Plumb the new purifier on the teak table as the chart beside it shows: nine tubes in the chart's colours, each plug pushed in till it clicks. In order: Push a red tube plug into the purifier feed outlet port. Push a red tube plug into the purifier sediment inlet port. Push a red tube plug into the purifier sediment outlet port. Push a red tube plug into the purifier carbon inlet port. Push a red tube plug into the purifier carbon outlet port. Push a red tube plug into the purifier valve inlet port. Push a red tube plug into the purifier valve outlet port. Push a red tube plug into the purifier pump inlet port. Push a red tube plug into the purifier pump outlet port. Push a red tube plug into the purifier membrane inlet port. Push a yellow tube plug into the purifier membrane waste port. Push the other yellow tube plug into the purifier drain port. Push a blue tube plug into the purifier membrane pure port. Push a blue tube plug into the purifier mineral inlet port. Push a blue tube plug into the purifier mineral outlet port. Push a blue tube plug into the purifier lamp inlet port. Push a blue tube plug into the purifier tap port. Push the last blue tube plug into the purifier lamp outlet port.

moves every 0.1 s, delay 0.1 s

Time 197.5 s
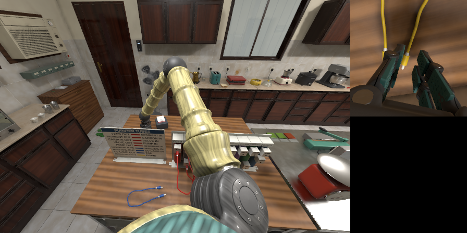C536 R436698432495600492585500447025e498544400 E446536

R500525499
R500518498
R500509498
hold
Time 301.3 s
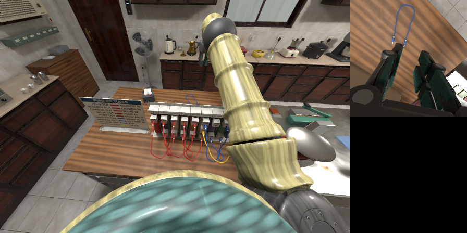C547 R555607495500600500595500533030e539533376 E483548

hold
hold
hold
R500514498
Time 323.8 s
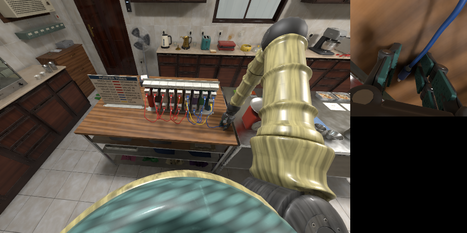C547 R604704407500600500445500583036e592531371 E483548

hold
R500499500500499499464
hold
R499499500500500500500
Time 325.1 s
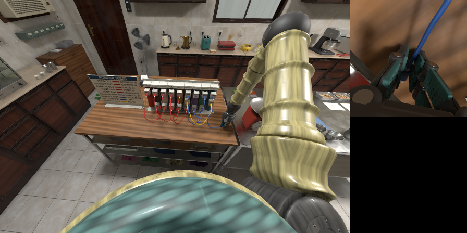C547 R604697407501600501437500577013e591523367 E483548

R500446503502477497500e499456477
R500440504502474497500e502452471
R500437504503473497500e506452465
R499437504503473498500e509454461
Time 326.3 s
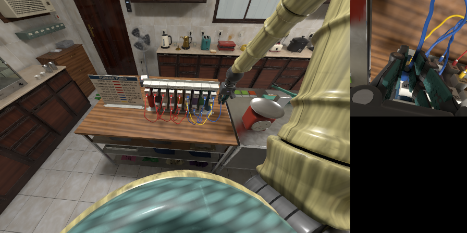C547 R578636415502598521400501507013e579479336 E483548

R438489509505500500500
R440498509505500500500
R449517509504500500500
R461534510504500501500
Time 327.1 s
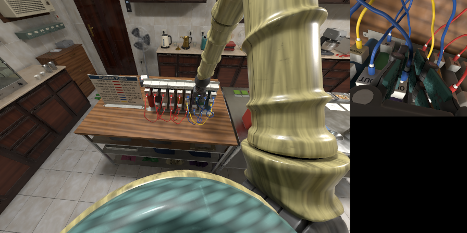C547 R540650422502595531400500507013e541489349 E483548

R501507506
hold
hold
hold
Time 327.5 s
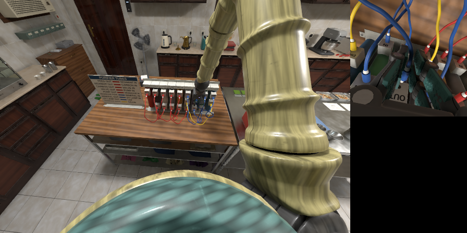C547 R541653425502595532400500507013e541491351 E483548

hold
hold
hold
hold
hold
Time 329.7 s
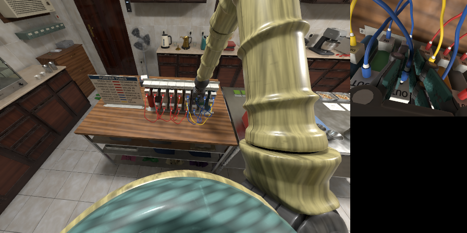C547 R541653429502595532400500507013e543492353 E483548

R500500508
R501500511
R501499514
R501499511
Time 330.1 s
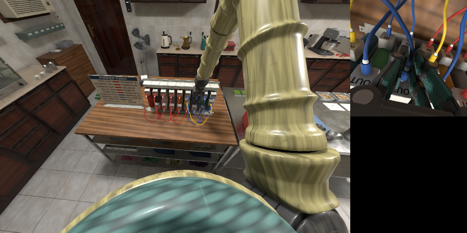C547 R541653433502595531400500507013e544494355 E483548

hold
R500499503
R500499501
hold
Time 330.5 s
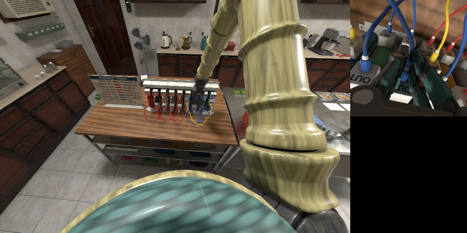C547 R541653434502595531400500507013e544494355 E483548

hold
R500499501501500499529
hold
hold
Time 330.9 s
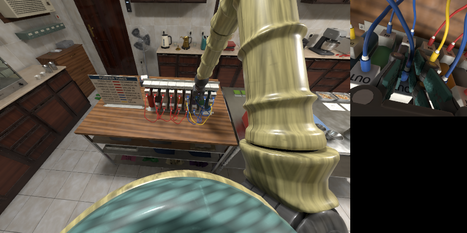C547 R541653434503595532400500507021e543494355 E483548

hold
hold
hold
R499493497
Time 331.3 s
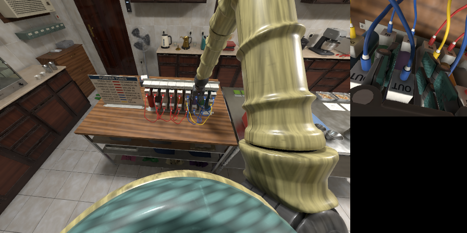C547 R541653434503595532400501507042e543494354 E483548

R498481494
R496467488498500500500
R491457482496500501500
R483452479495500501500e509468467
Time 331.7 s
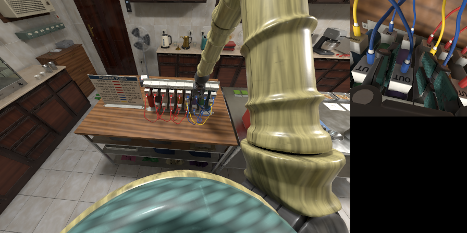C547 R540642430502595530400501507042e545484345 E483548

R476451477493500500500e504469465
R466456476493500500500
R455464477495500500500
R448473478
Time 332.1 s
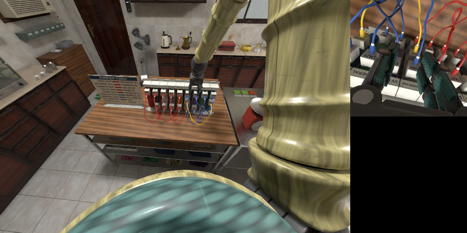C547 R528622420502597523400500507042e542472331 E483548

R446481480
R450486483
R458490486
R468492490
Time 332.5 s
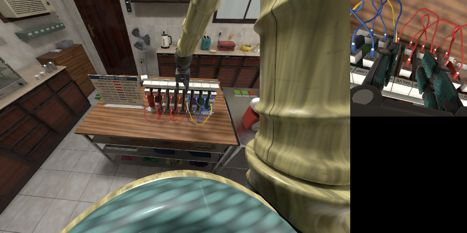C547 R506614412502598521400501507042e528468321 E483548

R477494493
R486496495
hold
R499500500
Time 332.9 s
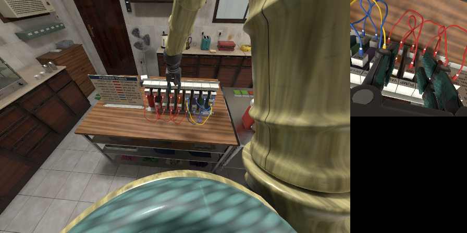C547 R498612409502598521400501507042e524467318 E483548

hold
hold
hold
hold
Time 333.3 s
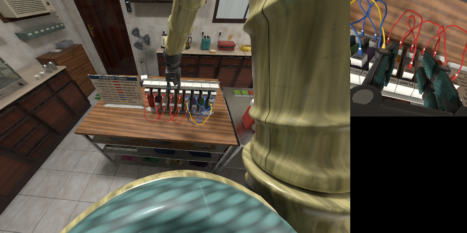C547 R497612409502598521400501506042e524467319 E483548

hold
hold
hold
hold
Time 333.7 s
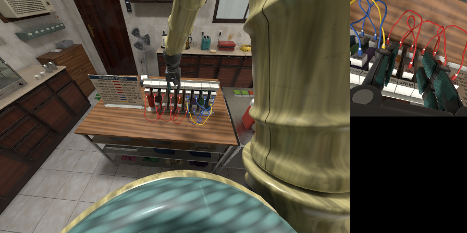C547 R497612409502598521400501506042e524467319 E483548

hold
hold
hold
hold
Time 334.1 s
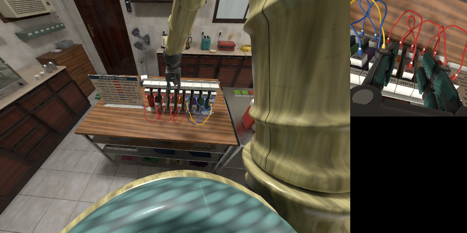C547 R497612409502598521400501506042e524467319 E483548

done
